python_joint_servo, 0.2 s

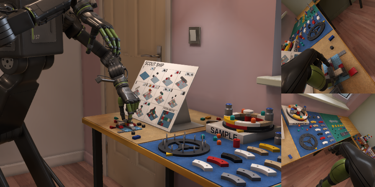R joints 75 43 -57 117 -125 99 -120, 493 -166 347, 0 0 -100, 100 0 0, 96, tips 15 -12 123, 21 106 124, 4 106 125, -13 107 122, -28 104 102. L joints 36 39 -67 105 28 -54 34, 447 97 40, 0 0 -100, -85 52 0, 22, tips 15 -21 124, 16 -71 125, 7 -45 62, -11 -43 56, -22 -41 51. Torso joints 468. Base. Camera 1139 -1252 416, -41 89 -17, 91 42 -1
right.servo_j([1.302, 0.753, -0.991, 2.038, -2.185, 1.725, -2.099])
right.gripper.move(0.096)
right.move_thumb(0.015, -0.012, 0.123)
right.move_index(0.021, 0.106, 0.124)
right.move_middle(0.004, 0.106, 0.125)
right.move_ring(-0.013, 0.107, 0.122)
right.move_little(-0.028, 0.104, 0.102)
left.servo_j([0.627, 0.681, -1.163, 1.830, 0.484, -0.940, 0.598])
left.gripper.move(0.022)
left.move_thumb(0.015, -0.021, 0.124)
left.move_index(0.016, -0.071, 0.125)
left.move_middle(0.007, -0.045, 0.062)
left.move_ring(-0.011, -0.043, 0.056)
left.move_little(-0.022, -0.041, 0.051)
torso.move(0.468)
base.move(0.000, 0.000, 0.000)

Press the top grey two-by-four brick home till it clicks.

left.servo_j([0.633, 0.690, -1.158, 1.854, 0.492, -0.958, 0.601])
left.move_index(0.015, -0.072, 0.125)
left.move_middle(0.007, -0.044, 0.068)
left.move_ring(-0.011, -0.042, 0.059)
left.move_little(-0.022, -0.040, 0.055)
